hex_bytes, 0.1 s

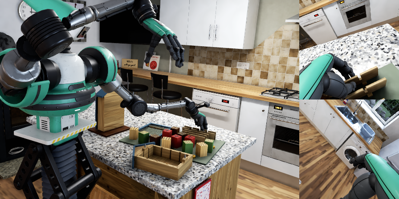R 48 82 899, 0 100 0, 89 0 -46, 96, tips 15 -12 123, 21 106 124, 4 106 125, -13 107 122, -28 104 102. L 355 555 1601, 26 95 -15, -50 0 -87, 7, tips 15 -36 124, 24 -58 125, 6 -58 125, -10 -40 66, -21 -39 60. Base. Camera 608, 1 23 97, 100 -5 0

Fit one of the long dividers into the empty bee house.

800800800800800800000800800800800800800800800800800800800800800800800800800800800800FFF8017DE80180081A80180081A801800800800800800800800800800
